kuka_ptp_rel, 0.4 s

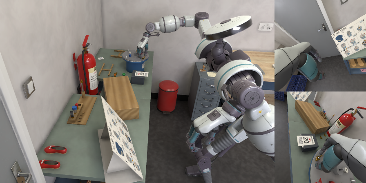R joints 76 106 -55 104 120 -56 -45, 514 -636 182, -9 -7 -99, 79 61 -11, 18, tips 22 32 153, 22 86 155, 8 54 93. L joints 6 68 73 127 79 -108 26, 418 593 383, 0 0 -100, -97 -26 0, 40, tips 21 -27 153, 30 -88 155, 6 -88 154. Torso joints 401. Base. Camera 721 1152 1006, -8 -83 -56, -100 7 3

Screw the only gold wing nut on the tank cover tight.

R: PTP_REL {A1 2.99, A2 1.42, A3 -5.17, A4 -0.01, A5 7.76, A6 4.62, A7 -7.28}
R: GRIP(17.7)
R: SET_index({index_x 0.3, index_y -3.2, index_z -1.1})
L: PTP_REL {A1 -0.05, A2 0.05, A3 -0.13, A4 -0.10, A5 -0.06, A6 0.12, A7 -0.02}
L: GRIP(40.6)
